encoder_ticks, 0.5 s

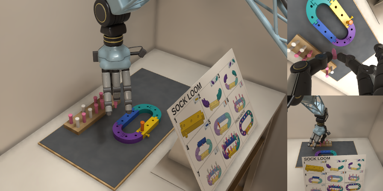R joints 20 51 6 80 -2 55 -149, 798 -192 153, -8 8 -99, -70 71 12, 9, tips 0 -18 175, 30 101 174, 0 14 177, -30 104 173. Torso joints 554. Base. Camera 205 522 823, 45 -67 -59, -82 -57 2
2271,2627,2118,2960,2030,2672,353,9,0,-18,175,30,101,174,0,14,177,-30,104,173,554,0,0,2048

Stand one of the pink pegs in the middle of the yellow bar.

2336,2599,2112,3115,2024,2555,293,0,0,-8,171,30,94,177,0,-2,170,-30,109,170,554,0,0,2048
